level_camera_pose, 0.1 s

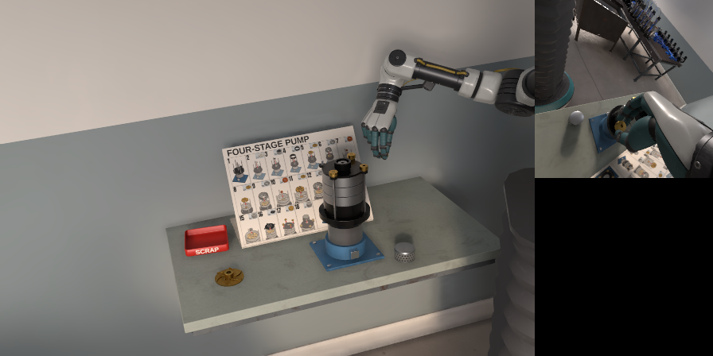R 260 596 1370, 0 100 1, -56 0 -83, 13, tips 15 32 124, 23 60 125, 6 59 125, -10 43 56, -22 42 51. Base. Camera 880, -4 43 90, 100 9 0
R565649593500600501444500417013t500500500i500500500m500500500r500500500l500500500 B500500500

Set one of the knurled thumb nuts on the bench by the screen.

R571661593500600500423500437000t501516495i499491497m500492497
